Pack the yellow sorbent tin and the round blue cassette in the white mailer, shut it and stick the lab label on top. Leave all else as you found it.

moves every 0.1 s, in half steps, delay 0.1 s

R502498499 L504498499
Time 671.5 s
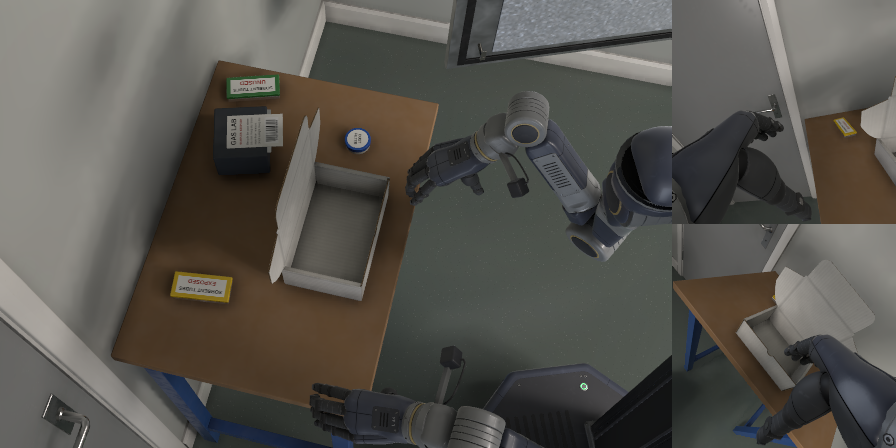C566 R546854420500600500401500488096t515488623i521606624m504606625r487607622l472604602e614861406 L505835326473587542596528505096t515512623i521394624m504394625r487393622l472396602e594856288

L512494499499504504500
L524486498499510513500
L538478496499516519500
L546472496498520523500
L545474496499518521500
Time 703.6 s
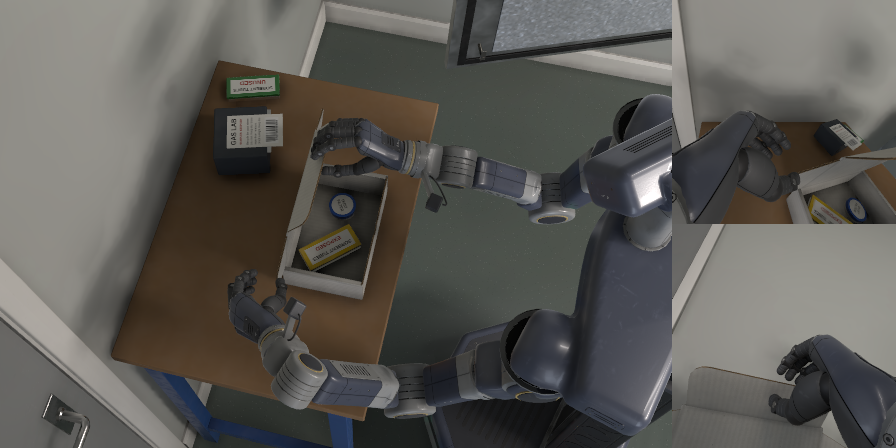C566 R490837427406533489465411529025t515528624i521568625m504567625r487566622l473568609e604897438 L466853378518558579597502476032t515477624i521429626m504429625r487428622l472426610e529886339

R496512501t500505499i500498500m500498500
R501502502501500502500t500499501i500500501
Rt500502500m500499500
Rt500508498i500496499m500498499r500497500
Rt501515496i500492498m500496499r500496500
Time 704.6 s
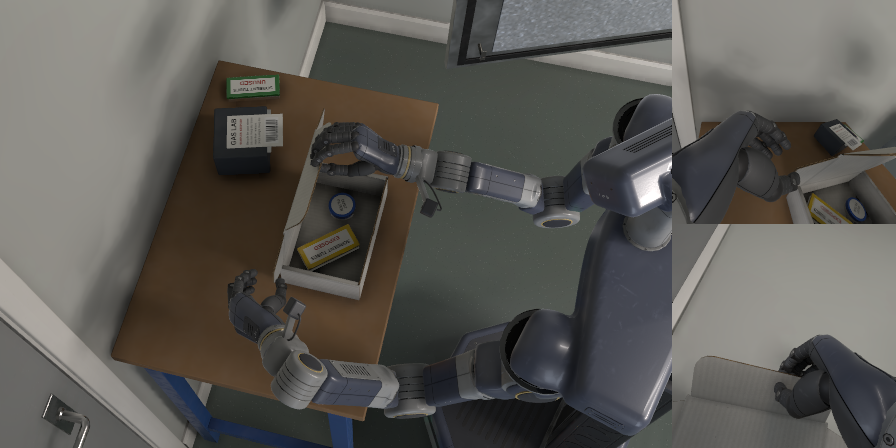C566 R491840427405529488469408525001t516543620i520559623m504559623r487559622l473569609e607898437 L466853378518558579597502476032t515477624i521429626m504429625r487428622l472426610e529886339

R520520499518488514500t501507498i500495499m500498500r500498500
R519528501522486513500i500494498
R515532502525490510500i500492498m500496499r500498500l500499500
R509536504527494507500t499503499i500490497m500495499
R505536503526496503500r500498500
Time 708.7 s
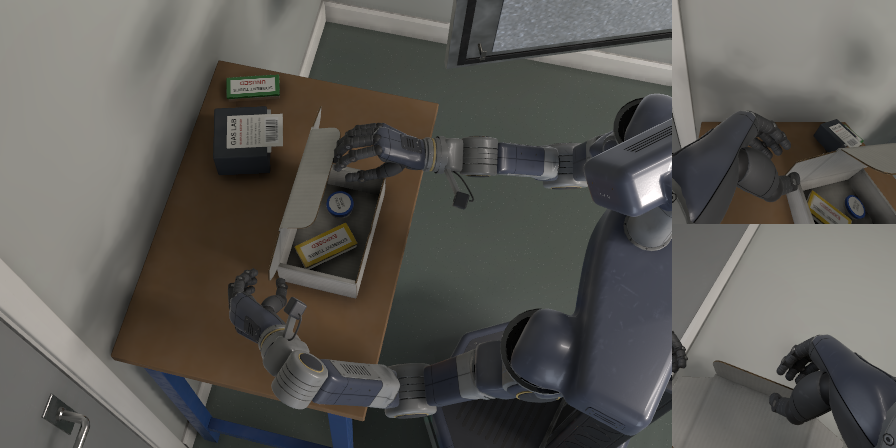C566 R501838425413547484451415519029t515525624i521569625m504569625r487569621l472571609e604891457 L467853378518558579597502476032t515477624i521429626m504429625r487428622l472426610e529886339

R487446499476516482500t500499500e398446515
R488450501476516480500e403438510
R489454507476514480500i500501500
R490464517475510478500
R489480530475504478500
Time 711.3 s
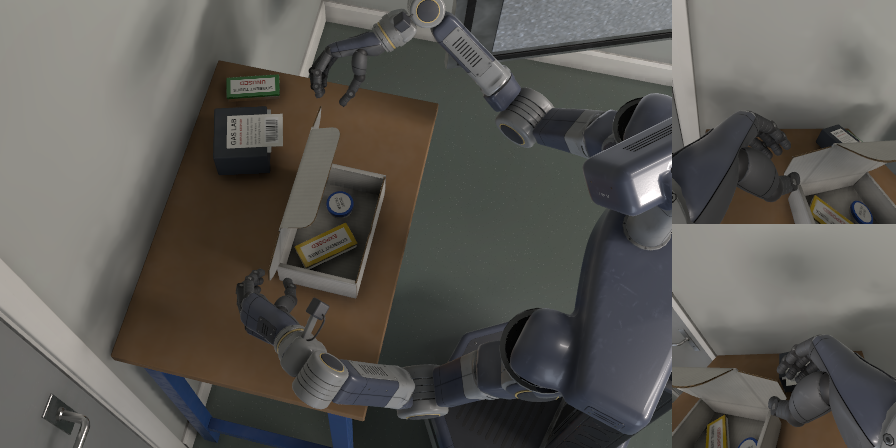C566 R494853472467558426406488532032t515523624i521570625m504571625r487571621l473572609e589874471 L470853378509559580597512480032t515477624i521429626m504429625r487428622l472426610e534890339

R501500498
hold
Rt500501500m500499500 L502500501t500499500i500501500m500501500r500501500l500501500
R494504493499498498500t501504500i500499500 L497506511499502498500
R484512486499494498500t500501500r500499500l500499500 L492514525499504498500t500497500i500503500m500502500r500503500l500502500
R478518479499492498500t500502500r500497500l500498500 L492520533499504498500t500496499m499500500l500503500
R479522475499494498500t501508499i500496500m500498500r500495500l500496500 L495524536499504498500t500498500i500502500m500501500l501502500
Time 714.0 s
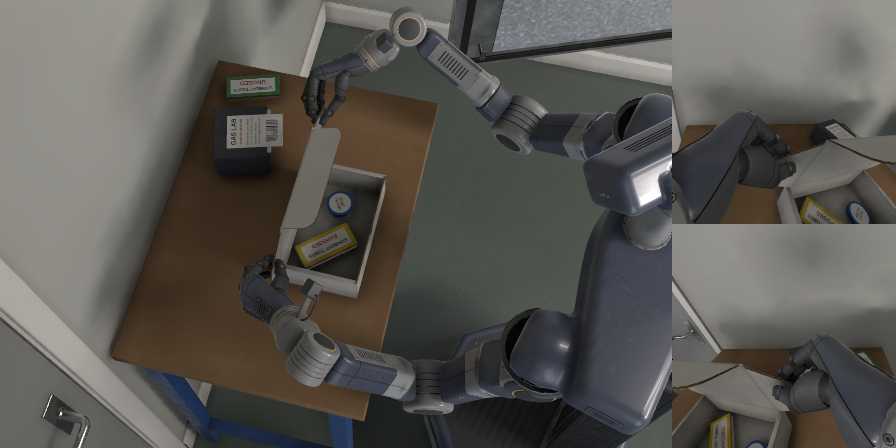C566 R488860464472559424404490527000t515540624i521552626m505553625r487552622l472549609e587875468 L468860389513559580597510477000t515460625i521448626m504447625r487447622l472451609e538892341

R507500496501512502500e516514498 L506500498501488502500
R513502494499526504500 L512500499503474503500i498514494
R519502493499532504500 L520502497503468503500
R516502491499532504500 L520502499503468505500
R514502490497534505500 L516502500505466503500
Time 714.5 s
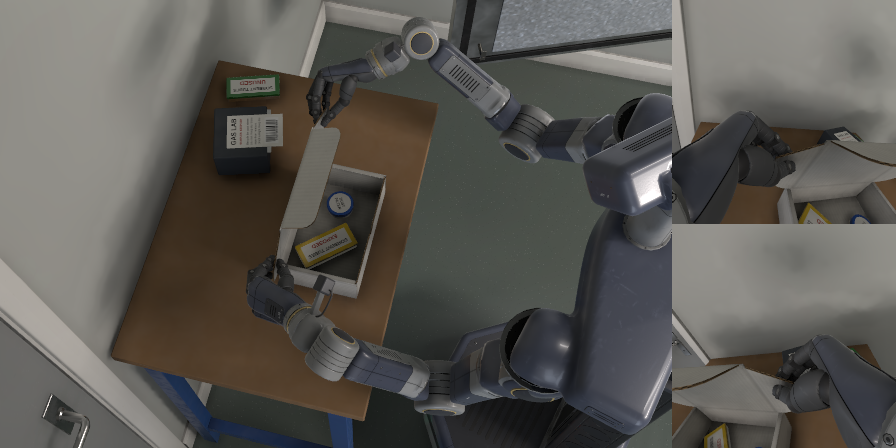C566 R490860463457558431411487545000t515540624i521552625m505553625r488553622l472549609e594883463 L470860389496558582599513495000t515460625i520448626m504447625r487447622l472451609e548897342

R513502488497534503500 L517502502504466501500
R515502488498532501500t502519492i499489496r501495498 L518502504502466499500
R515502486498532501500 L520502505502466499500
R512502484496534501500 L520502505504466499500
R512502484496534501500 L520502505504466499500
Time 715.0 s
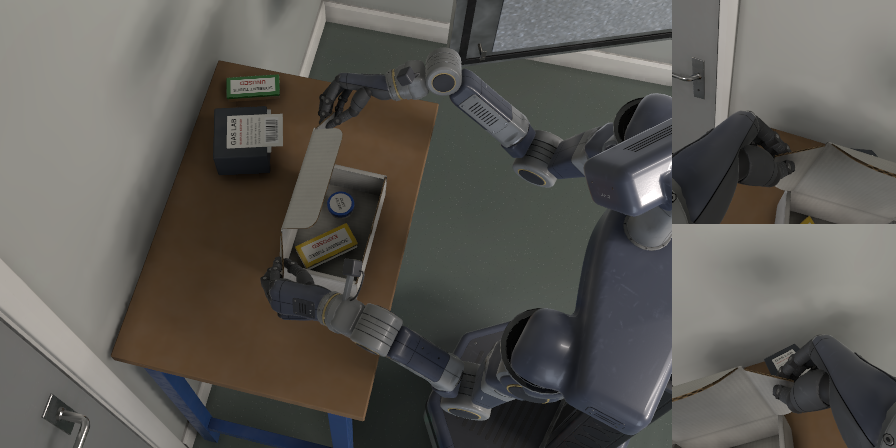C566 R493860462436555447430486570000t515540624i520552626m505553625r488554623l472549609e600891454 L474860389469555578595514528000t514460625i520448626m504446625r487446622l472451609e560900342

R512502482494532500500 L519502507505468497500t503479492r501506497
R511502480491532498500 L520502511507468494500
R511502478489532497500 L520502513508468492500
R510502477488532495500 L518502514508468490500
R510502475486530495500 L519502516509470489500
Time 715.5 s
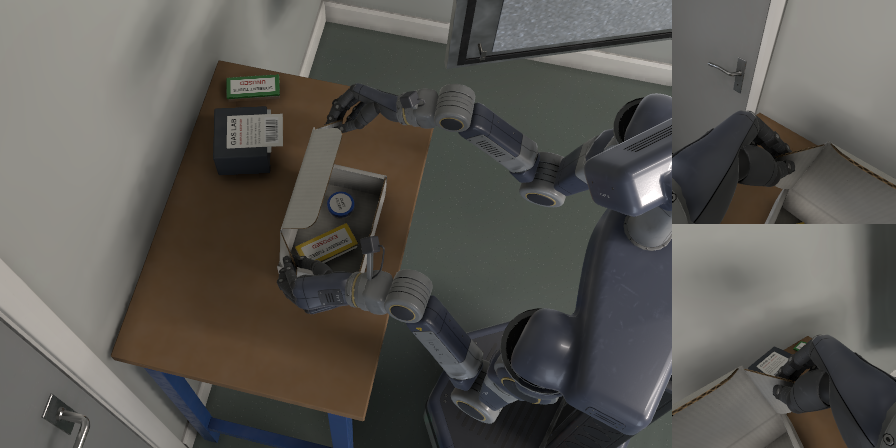C566 R495860458421552467458494591000t515540624i520553626m505553625r488553622l472549609e600894445 L478861391447553567581506559000t514460625i520448626m504446625r487446622l472451609e563900344

R507504473482530496500 L519502518513470488500
R507504473481528497500 L519502518516472490500
R507504473481524499500 L520502520516476490500
R505502480485516500500 L514502515512484492500
Rt503519492i500488495m500497498r500496498 Lr501503499
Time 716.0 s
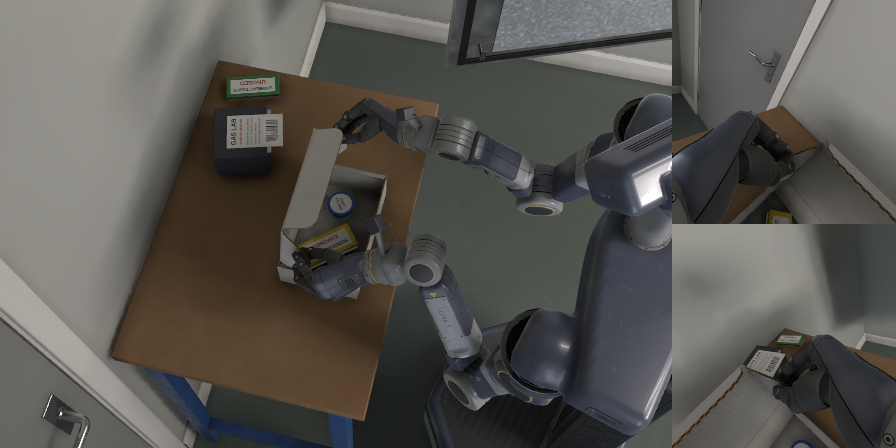C566 R497861453416549479480508598000t515539624i520553626m505553625r488552622l472549609e597894441 L482861394437550560565492575000t514460625i520447626m504446625r487447621l472451609e560899349

hold
hold
R502500485494510502500t502518493i498490496m499498500 L507502511508490498500t502480492i500513495m501503498
R503500474487520506500t502516494i498491496 L515502517516480498500t502482493i500512495
R502502468479520508500t501514495i499491497m500498500r501497499 L518502522522480496500t502483494i500512496m500503499
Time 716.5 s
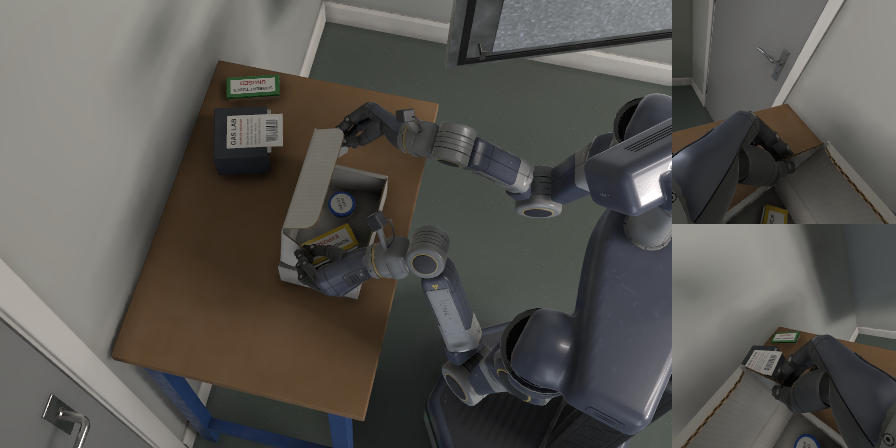C566 R498861451413546484489513599000t515539624i520553626m504553625r487552622l472549609e596894439 L483861395431546556557487581000t515460625i521447626m504446625r487447621l472451609e559898351

R502504468476516511500t502513495 L518502522526486497500t501485494i499511496m500503499
R509510471479508516500m500498499 L522510519526494503500t501486495
R517518473485502523500t500513496i499490496 L529518515522500513500i499511496r501504498
R529528476495498526500t500513496m500495498 L537526507516502522500i500509497m500503499
R535534478505496528500t500513496 L542532501511504526500
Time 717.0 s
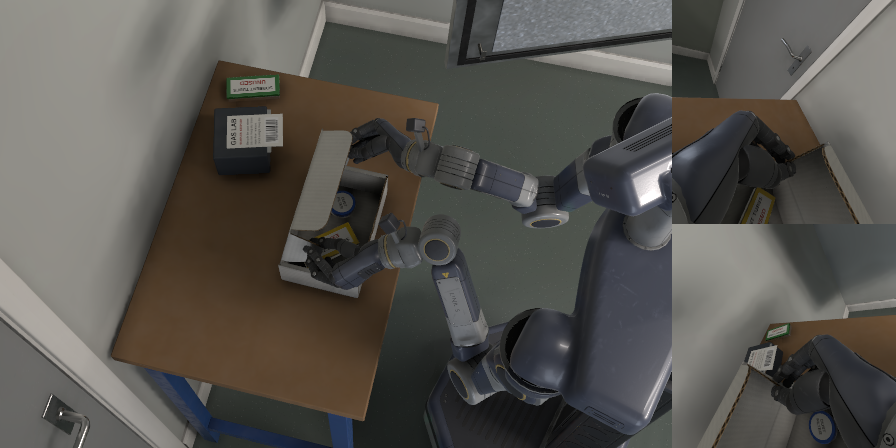C566 R502864447405529489496525597004t516537625i521555627m504557627r488554623l472549609e606898434 L489864397423529556551476582002t514462625i521447626m504444625r488445622l472451609e567901344

R537538482512496528500 L541538497508506529500t502484495r500504498
R533540485514496527500t500513496 L538540494502504529500
R527540486515496523500 L532538496499504525500
R520534488513496517500t501509497i499492497m500497498r500497498 L524534498497504521500
R512524491508496508500t500503499i500497499m500499499r500499500 L515522500497504513500
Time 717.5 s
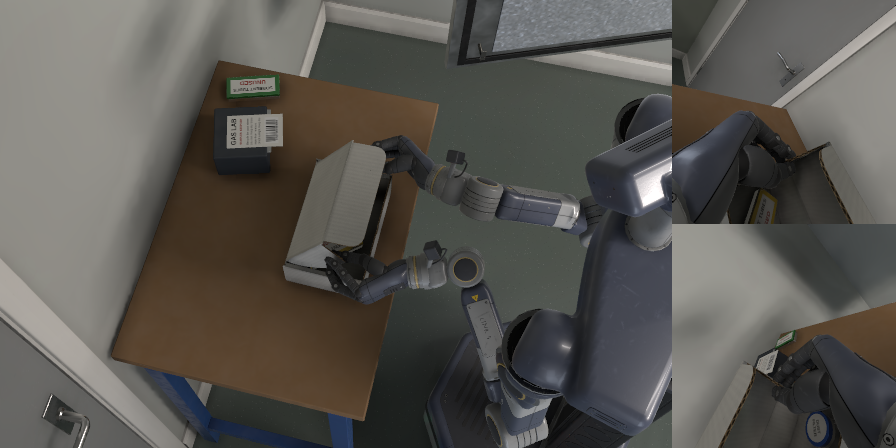C566 R510872445401507491492510599002t515538624i521555626m504556626r488553622l472549609e632901426 L497872394418507557556490582000t514461625i522448626m504444626r487445621l472451609e580901324

Rt500499500i500501500m500501500r500502500l500501500
Rt500497500i500502500m500503501r500503500l500503500 L502504506499502498500
Rt500496500i500502499m500504500r500504500l500504500 Lt503486496
Rt500495500i500503499m500505500r500505500l500505500
Rt500493500i499508499m500508499r500508500l500514500
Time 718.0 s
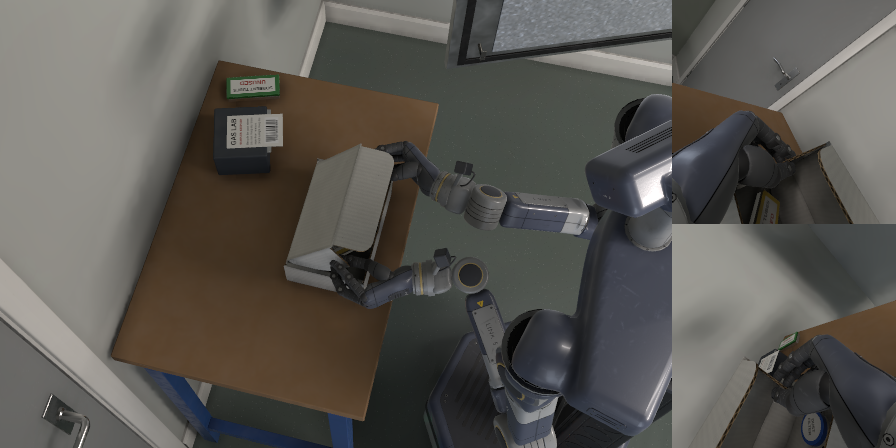C566 R511873445401507490491509599012t515534625i522560626m503560626r488557622l472553609e634901426 L497873394418506557556491582000t515462625i522448626m504445625r487445621l472451609e581900323

R499500498500500500500t500495500i499507499m500505499r500508500l500512500
Ri499505499r500504499
Ri500501499m501499500r500503499l500504500
Ri500498500
Rr500501500
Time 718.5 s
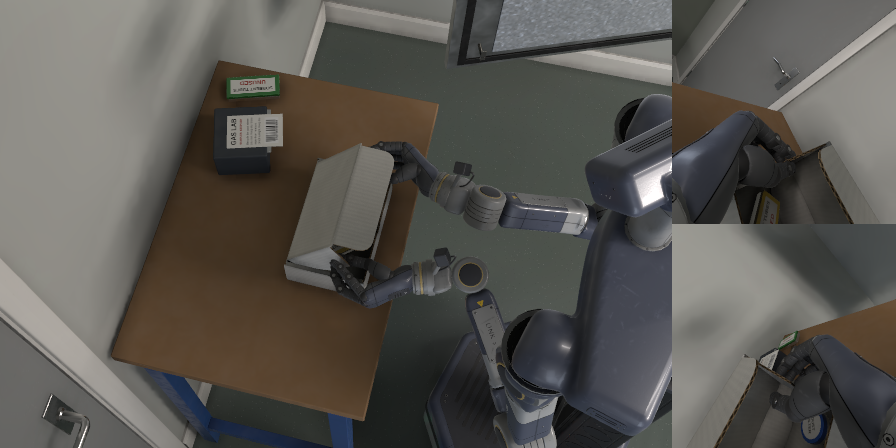C566 R511873445401507490491509599022t515529625i521567625m504566626r488566621l472566609e634901426 L498873394418506557557491582000t515462625i522448626m504445625r487445621l472451609e581900323

Rr500499500
Rt500501500i500498500m500498499
hold
R504500499t500499500i501500500m500500499r500501500l500502500 Lt504483494i498510496m500504498
R520502499i500501500 Lt504478492i498513495m500506498r501504498
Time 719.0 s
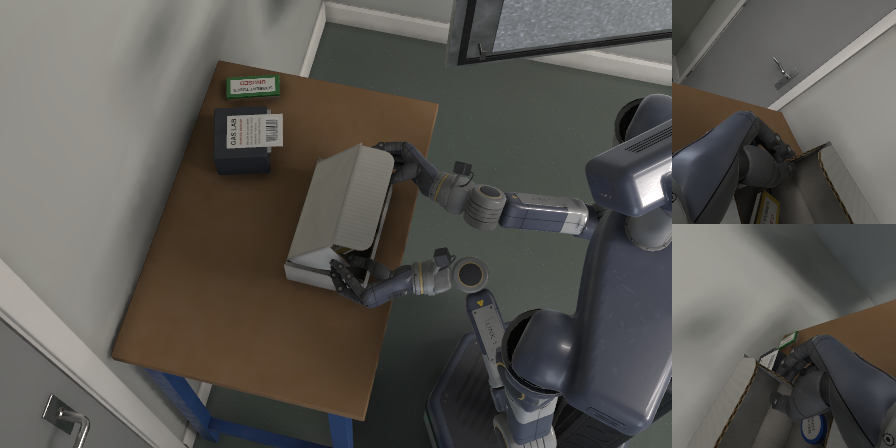C566 R511873445401507490491509599021t515529625i521565626m504565625r488565621l472567609e634901426 L497873394418506557557491582000t515462625i522448626m504445625r487445621l472451609e581900323

R541504499t500497500i500503500m500502500r500503500l500503500 Lt504477491m501506497
R555506510t500497500m500502500
R556500522502500499500t500496500i500503500m500504500r500504500l500503500
R529474531506498498500t500496500i500503500m500504500r500504500l500504500
R499448535509496495500i500503500
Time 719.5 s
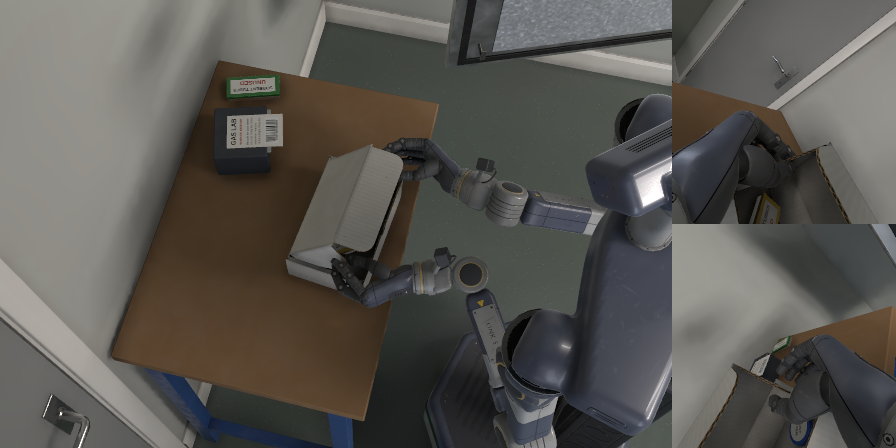C566 R522870450401508489490506599032t515524625i521570626m504570625r488571621l472573609e645899421 L498873395419506558557491582000t515461625i522449626m505446625r488445621l472451609e581900323

R480434534513494494500t500496500i500504500m500504500r500504500l500504500
R475432530513492494500
R474432528512492492500t500495500i500505500m500505500r500505500l500505500
R475434523514492492500i500503500m500503500r500503500
R477442515518488489500t500494500i500505500m500505500r500505500l501506500
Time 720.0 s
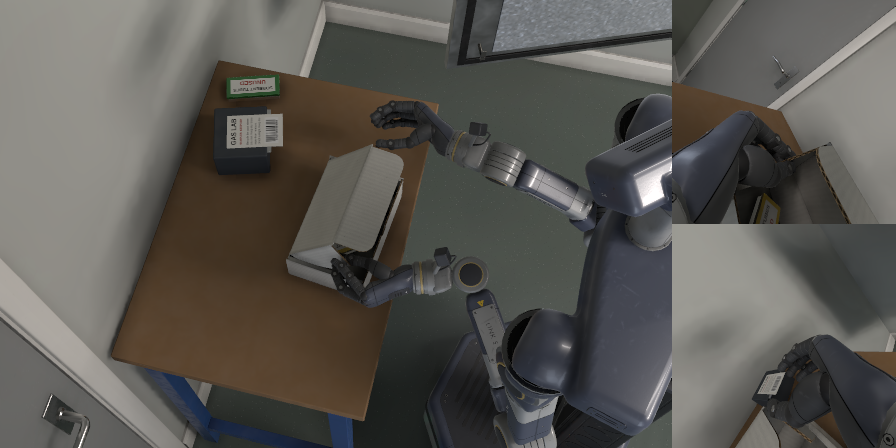C566 R515853457403517483482495598043t515518625i521576626m504576625r488576621l472579609e626902427 L498873395419506558557491582000t515461625i522449626m505446625r488445621l472451609e581900323

R479450506519482487500t500497500i500503500m500503500r500503500l501503500
R482458495521478484500t500495500i500505500m500505500r500505500l500505500
R484468486522476482500i500503500m500503500l500502500
R484478479522474482500t500495500i500505500m500504500r500505500l500504500
R485484477520474482500i500503500 Lt505477491i498513495m500504498
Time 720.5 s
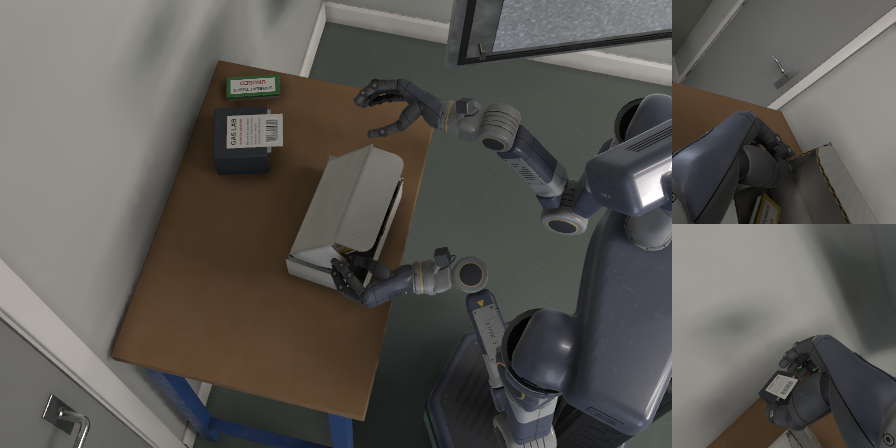C566 R510845455411534469461482590055t515512625i521582626m504582625r487582621l472585609e608899437 L498873395419506558557491582000t515461625i522449626m505446625r488445621l472451609e581900323

R489490474520474482500t500496500i500504500m500504500r500504500l500503500
R490494472520474482500t500496500i500503500m500504500r500503500l500503500
R490496472518474481500i500503500e463476539
R490498472518474481500t500497500i500503500m500503500r500503500l500502499e461474540
R492500471518474483500
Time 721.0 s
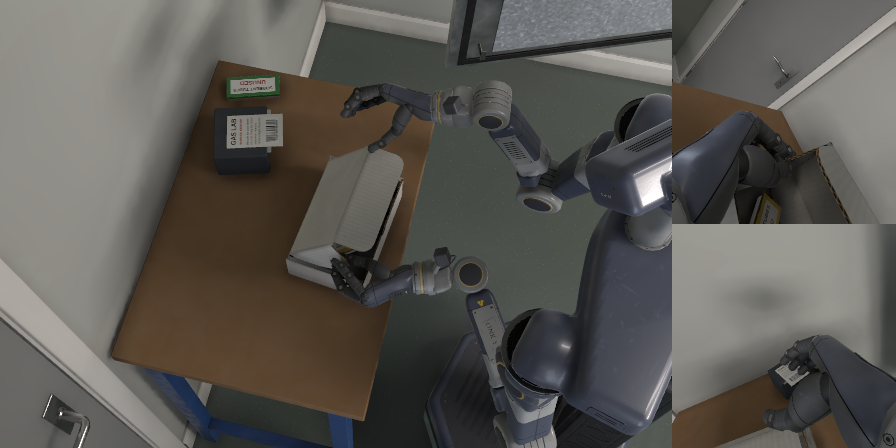C566 R507845446431558456435476572066t514506625i521587626m504588625r487588621l473588609e597892446 L498873395419506558557491582000t516461625i523449626m504446625r488446621l472451609e581900323

R493502467518472481500t500498500i500502500m500502500r500503500l500502499
R493502467520472480500
R493502465520474482500t501498500i500502500m500502500r500502500l499505498
R493504465518474483500
R493504465518474481500t500497500i500502500m500502500r500502500l499506498
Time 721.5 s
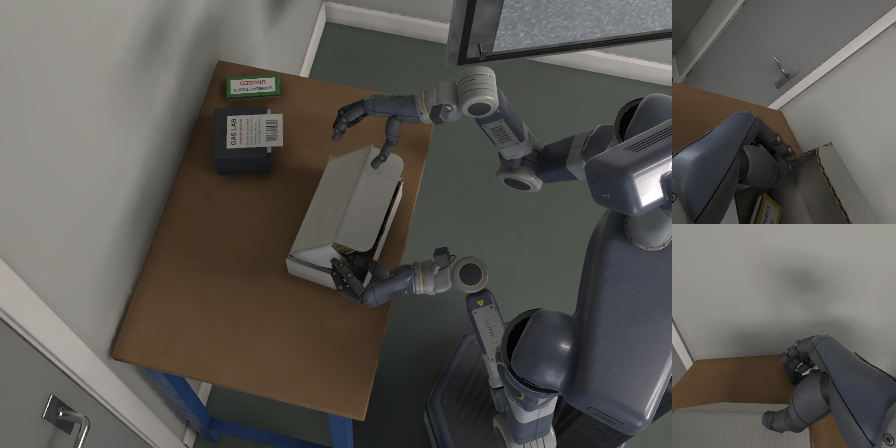C566 R506847437455576453415479548071t515504625i521590626m504590625r487591621l473588609e587884453 L498873395419506558557491582000t516461625i523449626m504446625r488446621l472451609e581900323

R493504465518474481500 Li496514494r500503499
R492506463518474481500t500497500i500502500m500503500r500502500l500505498
R491506461518474481500m500502500
R491506461518474481500t500498500i500503500m500503500r500502500l500504498 Li500512495r501503499
R491506461518472483500
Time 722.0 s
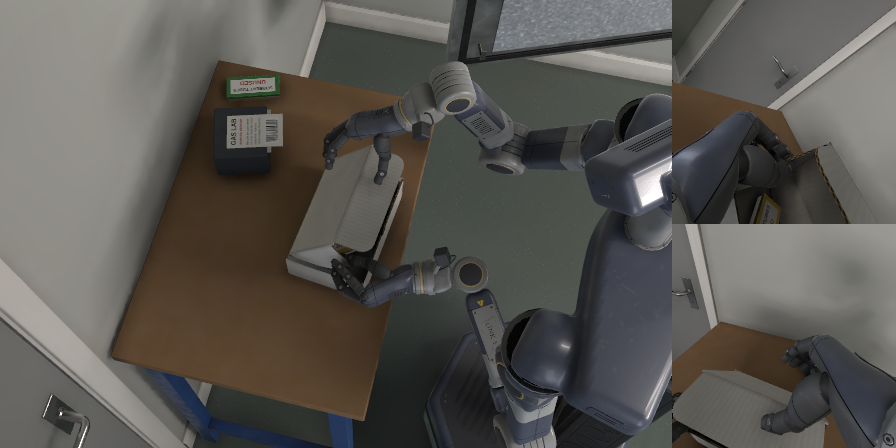C566 R504849428479589459404489525077t515501625i521593626m504593625r487593621l473592608e576874456 L498873395419506558557491582000t515461625i519448626m504446625r488445621l472451609e581900323

R491506461518472483500t500498500m500502500r500502500l499505498
R491512461518474481500
R492520463515476479500i499501500m500499500r501500500l499502499
R491536475509484481500t500505500i499499500m500498500r500499500
R494548491504490482500t500502500i500498500m500497500r500498500l499500500
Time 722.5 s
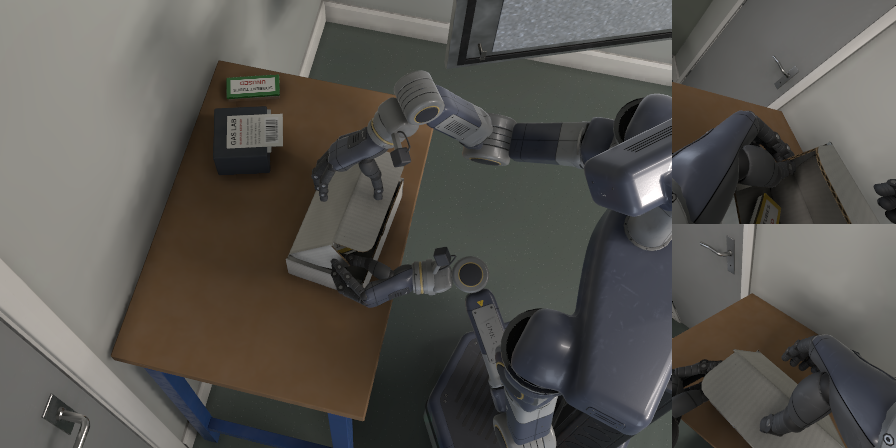C566 R502856419507595470400507501078t515501625i521594626m504593625r488594621l473592608e569866454 L498873395419507558557491582000t516461625i520448626m504446625r488445621l472451609e581900323

R495546497500494484500t500503500i500499500m500499500r500498500
R496538499498496486500t500511500i500495500m500496500 Lt503483494i500510496m500503499r500502499
R498522501t500519500i500491500m500494500 Lt501494499i500504499m500501500r500501500
Rt500514500i500494500m500496500r500495500l500498501 Lt500501500i500499500m500499500r500499500l500499500
Rt500495500i500504500m500503501r500499500l500502499 Lt500502500i499498500m500498500r500498500l500497500
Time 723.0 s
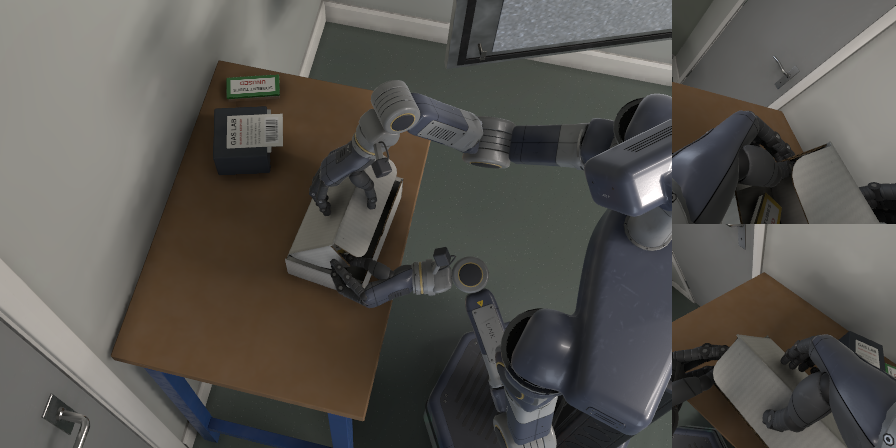C566 R502862419516594470401516497062t515510625i521586626m504588625r488591621l472591609e569867453 L497873395419507558557491582001t516462626i521447626m504445626r488444622l472451609e581900323

Rt500490499m500504500r500501500 Lt500503500i499497500m500497500r500497500l500496500
Rt500490499 Lt500504500i500494501m500496500r500496500l500495500
R502500499500500500500t499494499l500501500 Lt500509499i500485499m500491500r500491500l500486500
Rl500499500 Lt500507499i501484499m500494500r500493500l500488500
Rt499499500l500501500 Lt500504499i501488499r500496500
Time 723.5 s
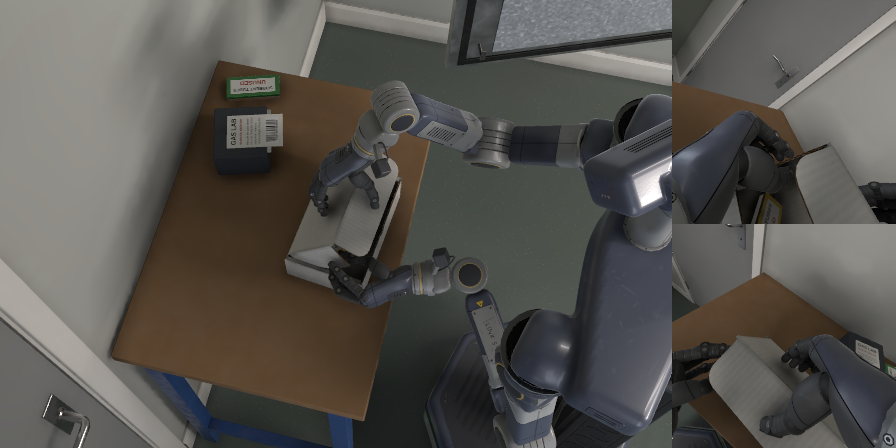C566 R502862419516594470401516497079t516497624i521592626m504592625r488592621l472592608e569867453 L497874395419507558557491581021t515471625i521434626m504436625r488435621l472436609e581900323

Rt499501500l500501500 Li501498500l500496500
Rt499502500l500500501 Lt500499500i500503500
Rt499503501l500499500
Rt499504501
Rl500501500
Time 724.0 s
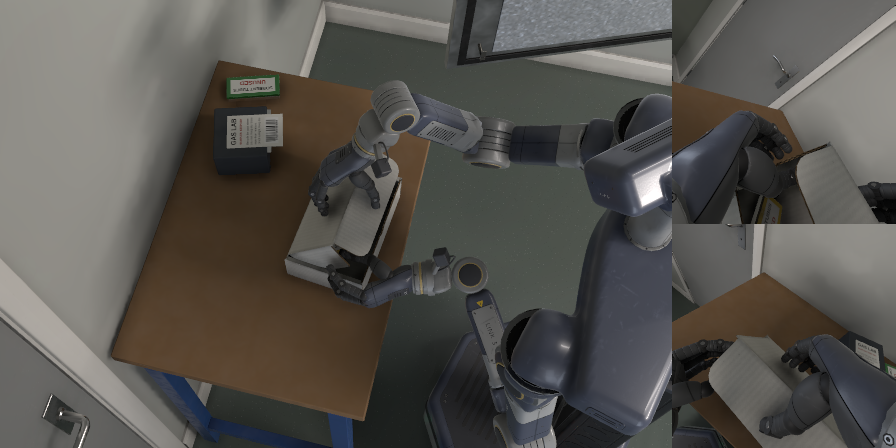C566 R502862419516594470401516498078t516499624i521592626m504592625r488592621l472593607e569867453 L498874395419507558557491582020t515471625i521435626m504436625r488435621l472433609e581900323

Rt498505500
L505500497t500502500i500499500m500498500r500499500l500498500
Rt498505500 L518504489
Rt499502500i500498499m500498500r500498500l500498501 L532510479t500503500i500497500m500497500r500497500l500497500
R504502501502504499500t500505501i500499500m500499500r500495500l500495502 L538512465
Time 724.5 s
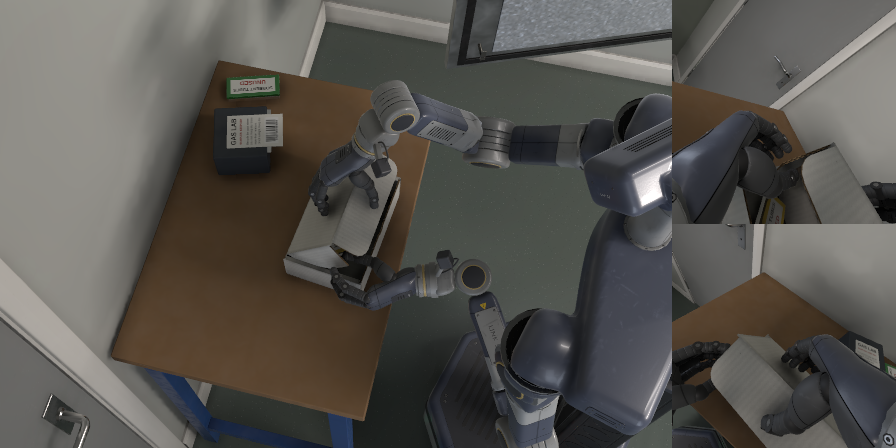C566 R502862419516594470401516498075t515501624i521591626m504591625r488592621l472593608e569867453 L501875392419507558557491582024t515473625i521434626m504434625r488433621l472431609e583900319

R506504500501506498500t500509501i500498500m500498500l500496501 L536512455498502499500t500502500i500497500m500497500r500497500l500498500
R508506500501508498500 L515508455490504492500m500498500
R508508500501508502500t500507500i500498500m500498500r500498500l500499500 L493504460481508484500t500502500i500498500m500498500l500498500
R509512502502506508500t501506500i500497500m500497500 L481500470476510480500
R511514501504504514500r500498500l499502499 L477498477473512478500t500502500i500499500m500499500r500498500l501498500
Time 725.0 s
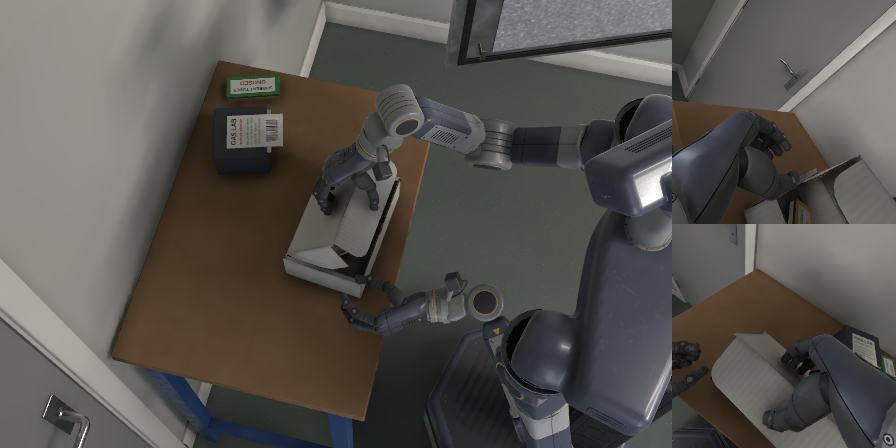C566 R503864419513595470401514504069t515506625i521590625m504590625r488586621l473585610e571869453 L503877381424523560561495579030t515475625i521431626m504431625r488431621l472428609e591895309

R513514501505504517500t500506500i500497500m500496500r500498500l499502499 L476498480473512478500m500499500
R513516501506504521500i500497500m500496500r500498500l499502499 L476498482474512480500t500502500i500498500m500498500l500498500
R510516499504504522500t500506500i500496500m500496500r500498500l499501499 L474498482474514482500
R510516499504504522500t500506500m500496500r500498500l499501498e540536504 L471498485473518484500t500502500i500498500m500498500r500498500l500498500
R510516499506502523500t499507500i500497500r500498500 L470498489474524488500
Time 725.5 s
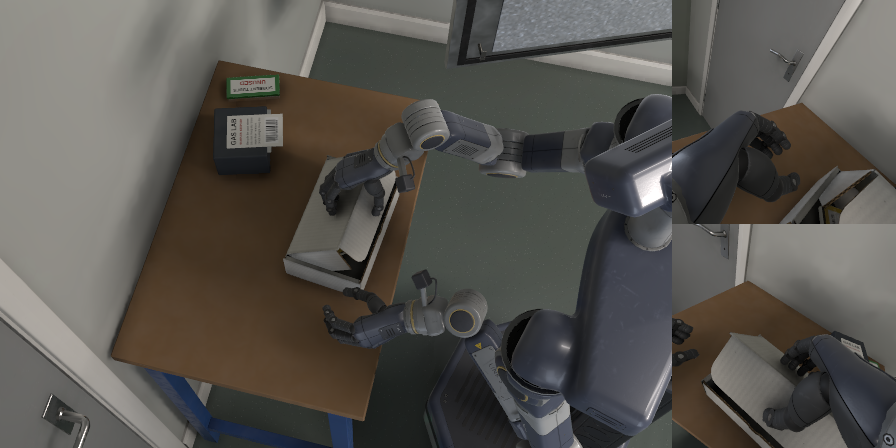C566 R505868419493596474400495508063t516509625i521586625m504586625r488583621l473583611e580879454 L496878376439550561571501571034t515478625i521428626m504428625r488428621l472426609e590898316

R510518499506502523500i500497500m500497500r500497500l500500498 L469496494478528494500t500502500i500499500m500499500
R510518499506502521500t499507500i500497500m500497500l500499499 L468494496481530499500l500499500
R510518499506502521500i499497500m500496500r500498500 L469496500482532503500t500502500i500499500m500499500r500499500
R510518499506502523500 L471496502485534504500t500501500l500499500
R510518499506502521500t499506499i500497500r500498500l500499500 L474494505489532507500
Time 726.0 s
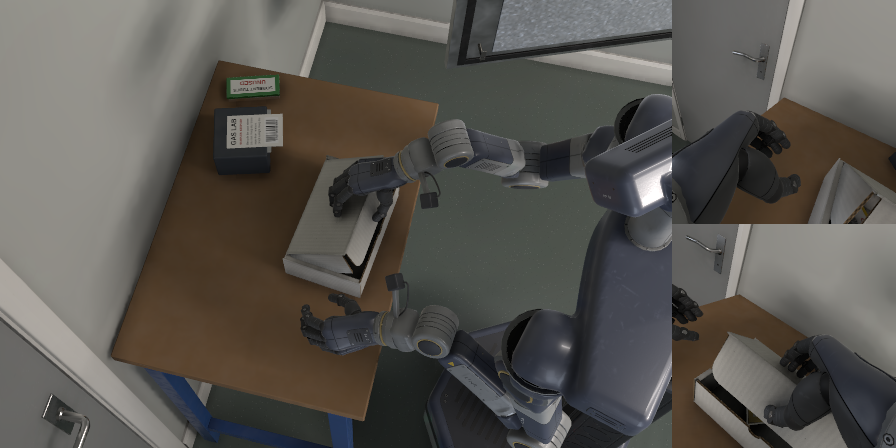C566 R507872419473594480404474509056t516512625i521583625m504583625r488580621l473582609e592889451 L488878376458563566588511546038t515480624i521427626m504427626r488426622l473424609e586900326

R506512498504500514500 L485494504493520506500
Rm500497499
hold
hold
Ri500498500
hold
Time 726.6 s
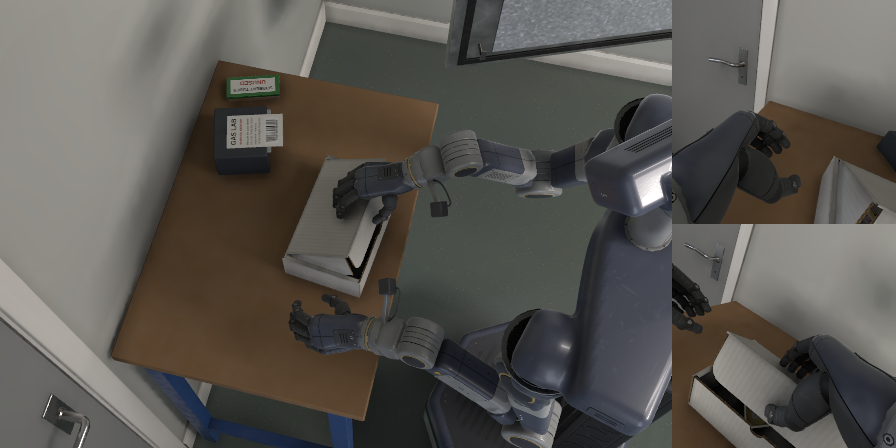C566 R507873419467593481406468509054t516513624i521583625m504582625r488580621l473581609e596891449 L486877376462563567591515538038t515480624i521427626m504427626r488426622l473424609e584901328

hold
L502500501
hold
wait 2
R504510501504502514500 L490498503497514503500t500501500i500499500m500499500r500499500l500499500
R508520500505502528500 L479496506494530508500
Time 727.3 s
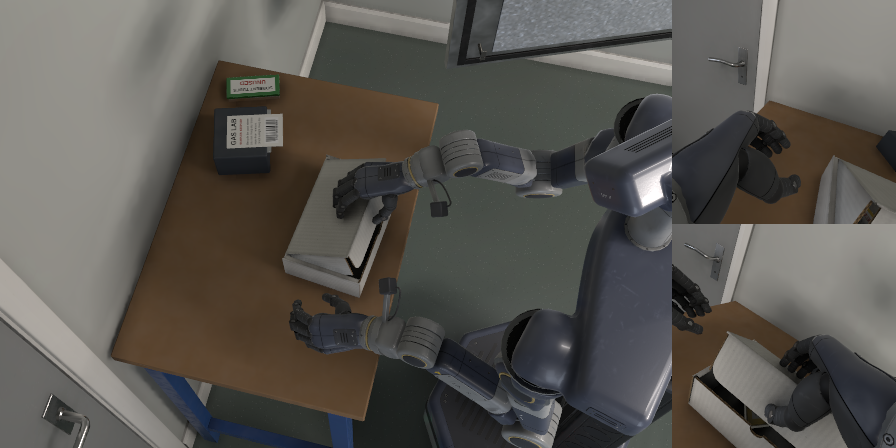C566 R507874419464591483407465509054t516514624i521582625m504582625r488579621l473581609e599893448 L485877377464564568593516534038t515480624i521427626m504426626r488426622l473424609e583901330

R510522497507500525500t499506500i500496500m500496500l500498500 L473492507494534510500l500499500
R509518495509498516500t499506500l500497500 L475492509495534512500t500501500i500499500m500499500r500499500l500499500
R507512494506498500500i500496500 L473492509495534512500l500499500
R507508494505496486500t499506500i500496500m500496500l500498500 L473492509495534512500t500502500i500499500m500499500r500499500l500499500
R505504497504496482500 L473492509495534512500l500499500
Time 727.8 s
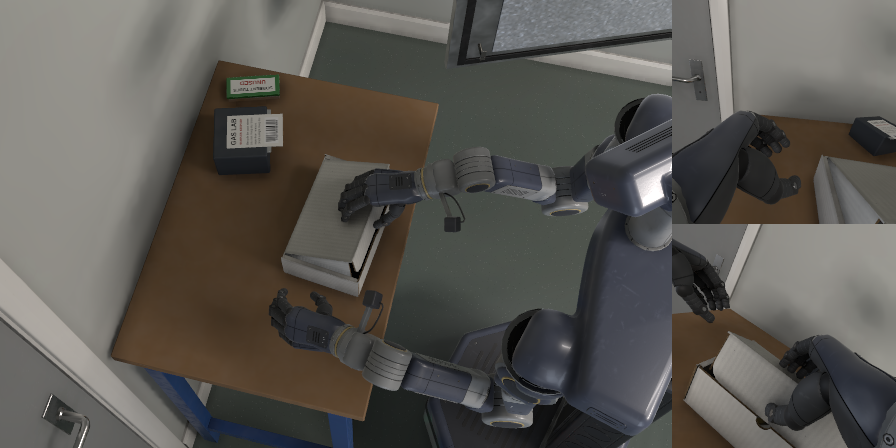C566 R509878418458590487409459505051t516515625i521581626m504581625r488579621l472578609e607897444 L477875380483565574596527498042t514482624i521425626m504425626r488424622l472422609e571901340

R505502497502496485500t499505500i500497500m500497500 L476492511495534512500i500499500m500499500r500499500l500499500
R508502498500496485500t500501500i500499500m500499500l500501500 L476492511495534512500l500499500
R508502498500496485500t500499500i500501500m500500499 L475492509495532512500i500499500m500499500r500499500l500499500
R508502498503498487500t500496500i500502500m500501500r500502500l500502500 L476492511495532512500r500499500l500499500
R510504497503498489500t500498500i500499500m500499500r500501500l500501500 L478492510494530510500
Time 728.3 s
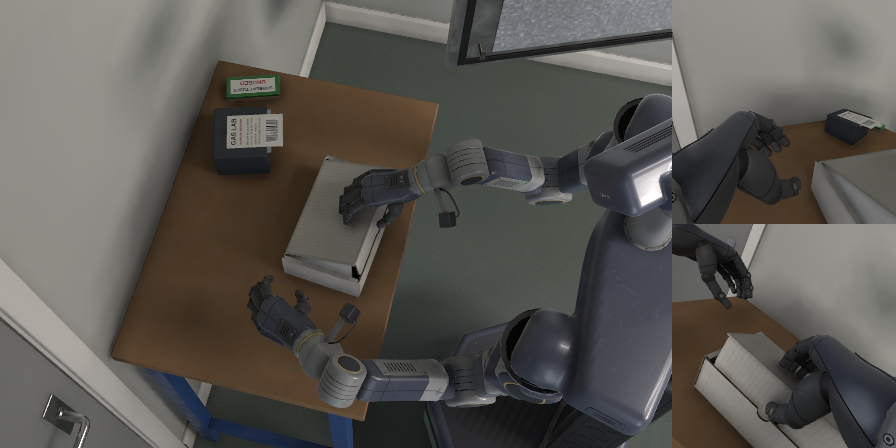C566 R510878418469594488405469502054t515515625i521583626m504584625r488579621l472579609e600894448 L471874383498567574588536470043t514482624i521424626m504424626r488423622l472421609e554898347

R510506497502498491500t500498500i500501500m500499500r500502500l500501500 L487494506498520507500
R512510499504498493500t500495500i500504500m500502500r500505500l500505500
R514518498507498496500t500490500i500510500m500508500r500510500l501512500
R515526496508498500500t500494500i500505500m500504500r500505500l500509500
R512530497509498504500t500494499i500507499m500506500r500506500l500507498 L502498501
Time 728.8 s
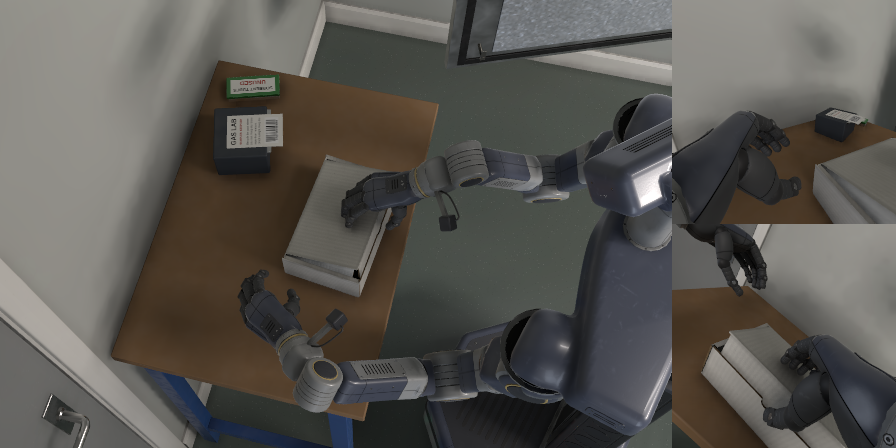C566 R513881418473596492404473499070t515506625i521591626m504591625r488588621l472590609e602894447 L469873384503568573584538462044t514482624i521424626m504424626r488423621l472421609e549896348

R508532498512498505500m501504500
R506530498510498506500t500497500i500502500
R504526499508500506500i500497501
R504516499m500500501
Ri500496500m500499501
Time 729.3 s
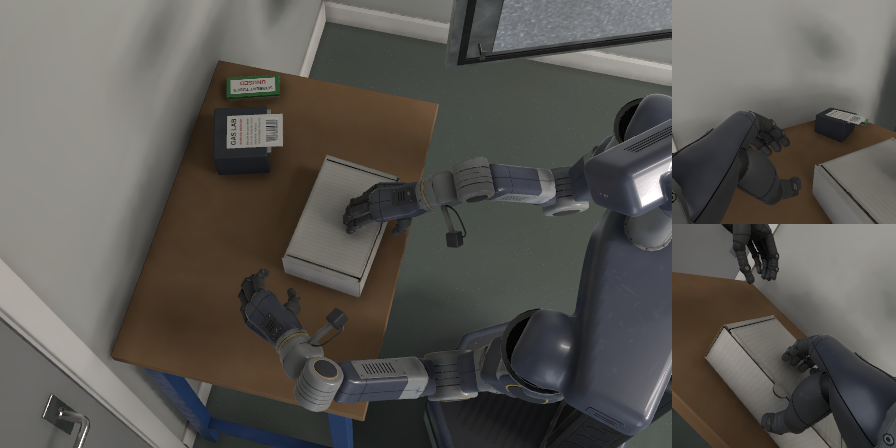C566 R514887418468595499405468496077t515502624i521593626m504596625r488591622l473590609e610898442 L469873384503568573584538462044t514482624i521424626m504424626r488423621l472421609e549896348

Rm500498501
Ri500497500
R502500499m500497501
R504484499i500498500m500497501
R504464499t500501500m500495500l499503499
R498446507496498501500t500504500i500498500m500500499
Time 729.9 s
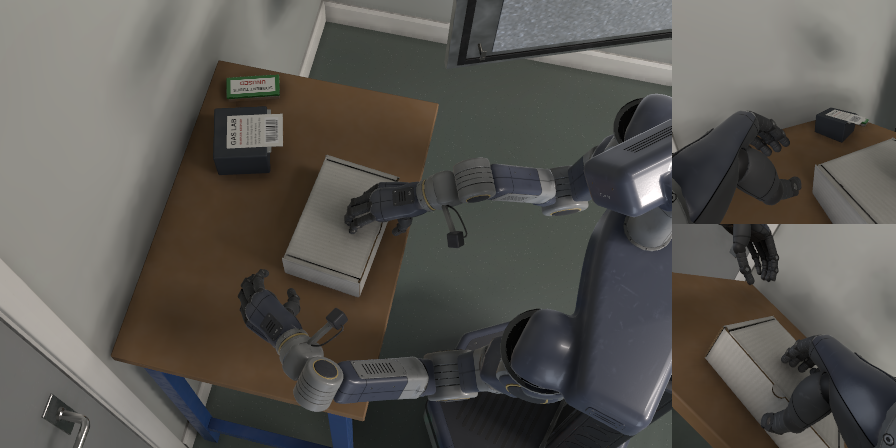C566 R514884418468595499405468496073t515503624i521590625m504592626r488591622l473590609e607897444 L469873384503568573584538462044t514482624i521424626m504424626r488423621l472421609e549896348

R488438516494498502500t500509500i500496500m500500499r500498500l499501500
R469436531488496503500t500502500i500498500m500499500l500501500
R450438545483492505500m500496500r500497500l500499500e450462547
R442438555479492506500m500496500e455458549
R441436557479492506500t500501500i500499500m500496500r500497500l500499500
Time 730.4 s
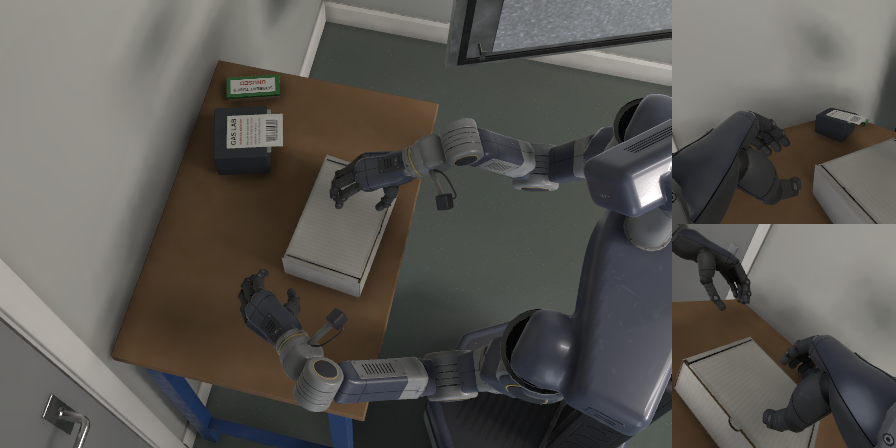C566 R504867427466593486406465496067t515506624i521587625m504589625r488589621l473587610e593887455 L469873384503568573584538462044t514482624i521424626m504424626r488423621l472421609e549896348

R438436556479492506500t500503500i500497500m499500500r500498500
R438436556477492506500t500509500i500495500m500499500r500497500l499501499
R438436556477492506500t500502500i500498500m500499500l499502499
R438436556477492506500t500507500i500496500m500495500r500497500l499501499
R438438556477492506500t500499500i500499500m500499500l499502499
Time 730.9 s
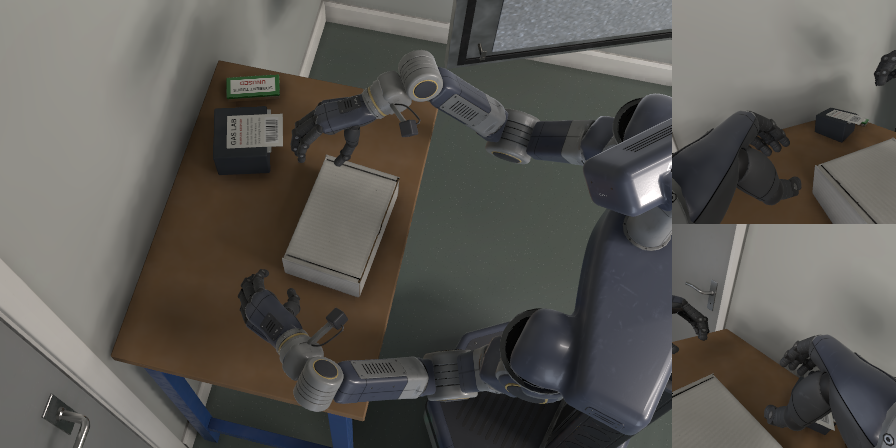C566 R484848443464585461409460496055t515514625i521582625m504585625r488584621l473583611e581873464 L469873384503568573584538462044t514482624i521424626m504424626r488423621l472421609e549896348

R439440558479492508500t500506500i500496500m500499500r500497500l499500498
R438444560480492510500t500499500i500499500m500497500l499505498
R438450562480494510500t500503500i500498500m500498500r500496500l499498498
R441462564483496513500t500509499i500495500m500496500
R446478562486498518500t500503500m500495500r500495500l500495500
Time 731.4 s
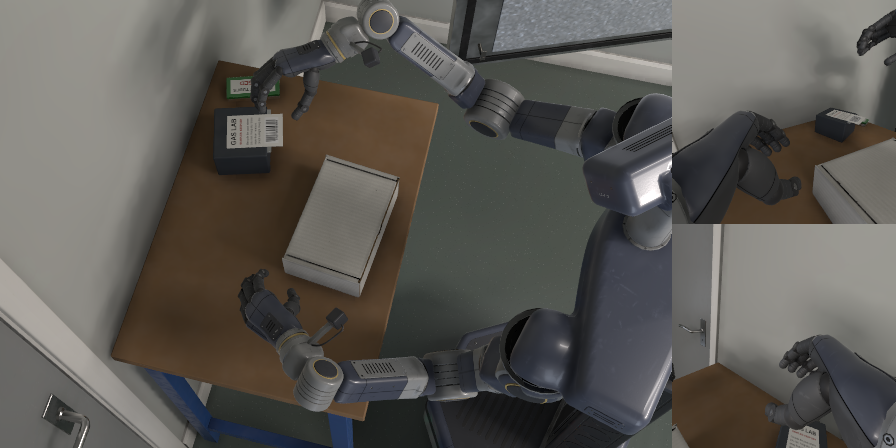C566 R466834459460572444413450498045t515520624i521577625m504582625r488579622l472581609e570855467 L469873384503568573584538462044t514482624i521424626m504424626r488423621l472421609e549896348

R459504557494502522500m500495500l500496500
R476528548500506525500t500501500i500496500m500495500r500495500l500494500
R495556536507508527500t500502500i500497500m500495500l500496500
R509576527514512527500t500504500i500496500m500495500r500495500l500496500
R521588515517514526500m500495500
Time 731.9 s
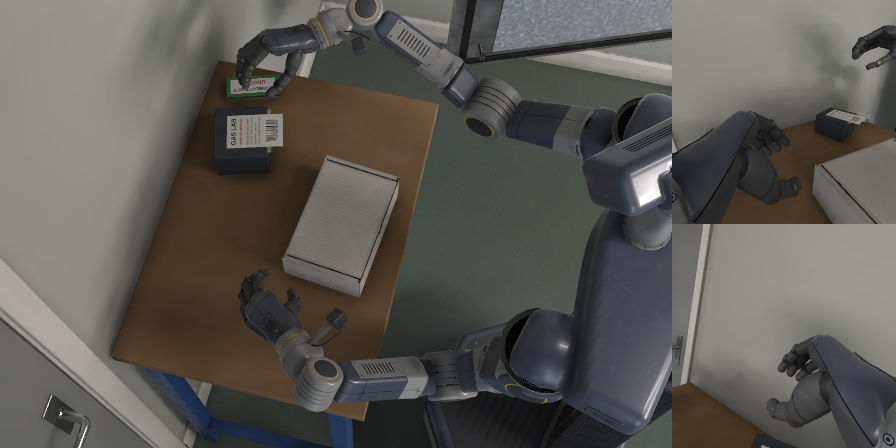C566 R462847471440563451428431500036t515522624i521572625m504573625r488572622l472574609e571861464 L469873384503568573584538462044t514482624i521424626m504424626r488423621l472421609e549896348

R529592507519514526500t500503500i500498500m500499500r500496500l500496500
R532596504521516525500i500497500m500497500
R532596504521516525500t500504499m500499500r500496500l500496500
R532596502521514525500t500510498i500495499m500497499
R530594502519514526500t500504500i500497500m500495500r500497500l500497500
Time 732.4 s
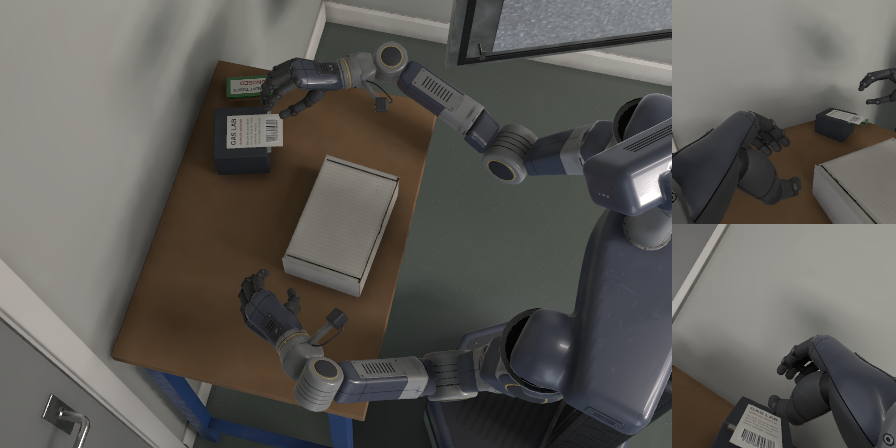C566 R468870473421554470444417495026t515527624i521568625m504570625r488567622l472570609e585884452 L469873384503568573584538462044t514482624i521424626m504424626r488423621l472421609e549896348

R525580501516512521500
R519560501514508515500t500497500i500501500m500501500
R511530501508504508500t500506498i500496499m500500499
Rt500502500i500498500m500499500
R502498499t501508499i500496500m500496500
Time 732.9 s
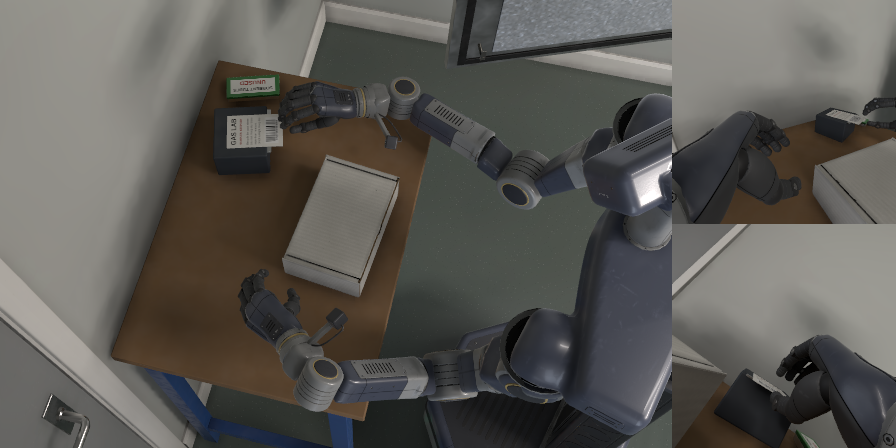C566 R472883474414547481454412490018t515532623i521564625m504567625r488566622l472568609e590889445 L469873384503568573584538462044t514482624i521424626m504424626r488423621l472421609e549896348

Rt501513496i500494498m500495499
R500500500t500496501i500502500m500500501
R496506499m500502501
R489510499t499490503m500502501
R483512498i500501501
